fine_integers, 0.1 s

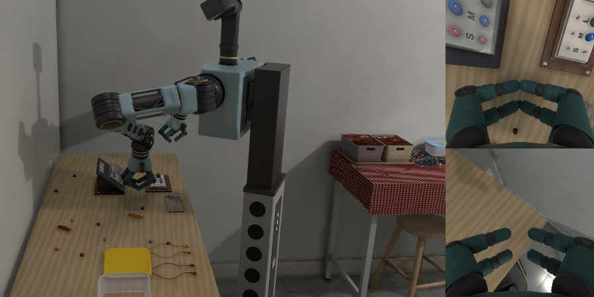R 412 -392 83, 39 -18 -91, -42 -91 0, 21, tips 19 -19 109, 19 18 109, -19 18 109, -19 -18 109. L 342 84 36, 13 -15 -98, -79 -62 -1, 0, tips 19 7 108, 19 -7 108, -19 -9 109, -19 8 110. Base. Camera -456 1812 765, 26 -92 -29, -96 -29 6
41184,-39168,8339,29119,-6419,6496,2101,1857,-1872,10929,1857,1849,10919,-1857,1847,10898,-1857,-1849,10923,34197,8396,3570,27367,-13364,2825,0,1857,668,10817,1857,-706,10808,-1857,-882,10924,-1857,835,10952,0,0,0

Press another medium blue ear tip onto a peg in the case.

41187,-39169,8335,29120,-6417,6493,2099,1857,-1875,10923,1857,1855,10910,-1857,1809,10866,-1857,-1903,10917,33236,4242,3797,27972,-11166,3972,0,1857,617,10804,1857,-659,10748,-1857,-594,10747,-1857,597,10759,3,-3,0
